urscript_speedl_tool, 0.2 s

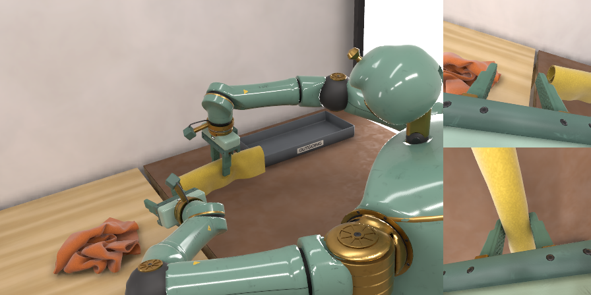R -69 689 1212, -8 99 14, -56 -17 81, 38. L -209 667 1045, -57 21 80, 82 0 58, 63. Base. Camera 1653, -5 46 89, 100 10 0

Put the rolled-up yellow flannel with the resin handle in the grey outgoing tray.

speedl(in_tool([0.000, 0.000, 0.000, 0.00, 0.00, 0.00]), a=5) # right
rq_move(189) # right
speedl(in_tool([0.000, 0.000, 0.000, 0.00, 0.00, 0.00]), a=5) # left
rq_move(108) # left
set_base([0.000, 0.000, 0.01])
